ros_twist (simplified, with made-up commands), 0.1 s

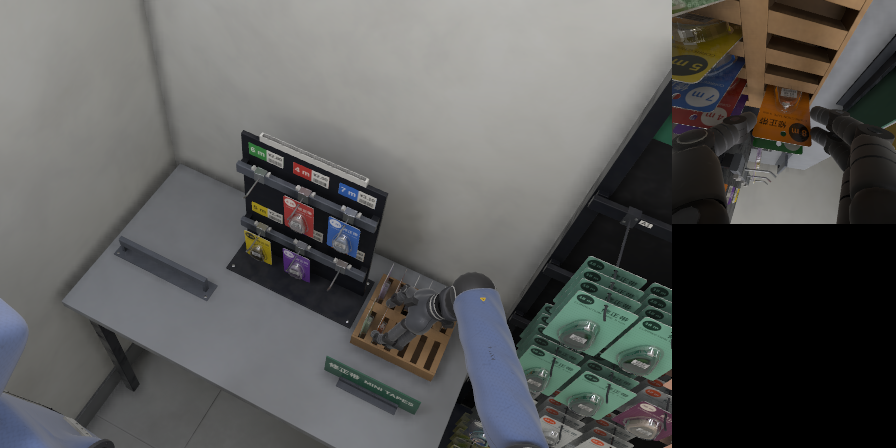R 758 -393 114, -2 54 -84, -99 -15 -7, 70, tips 0 -48 177, 15 43 177, -15 47 177. Base. Camera 31 -493 1533, 53 20 -82, 45 -89 8

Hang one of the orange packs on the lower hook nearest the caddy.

twist: {linear: {x: 0.002, y: 0.002, z: 0.052}, angular: {x: 0.00, y: 0.00, z: 0.00}}
gripper: {position: 0.055}
thumb: {thumb_x: 0.000, thumb_y: 0.000, thumb_z: 0.000}
index: {index_x: 0.000, index_y: 0.000, index_z: 0.000}
middle: {middle_x: 0.000, middle_y: 0.000, middle_z: 0.000}
cmd_vel: {linear: {x: 0.000, y: 0.000}, angular: {z: 0.00}}
